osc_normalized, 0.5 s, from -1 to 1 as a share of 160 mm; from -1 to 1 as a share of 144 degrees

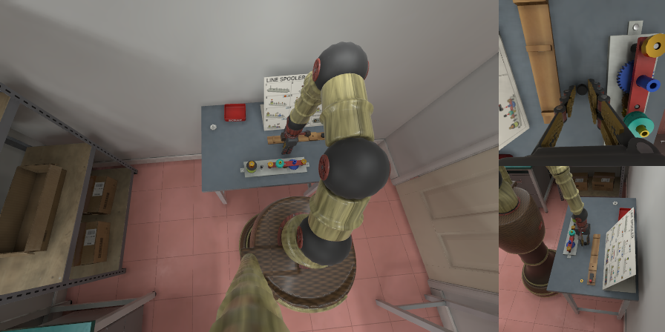R 514 -35 24, 0 0 -100, -100 -5 0, 27. Camera 35 189 1029, 36 -2 -93, -4 -100 0

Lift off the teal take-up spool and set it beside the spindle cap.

[0.003, 0.003, 0.057, 0.000, 0.000, 0.000, 0.49]
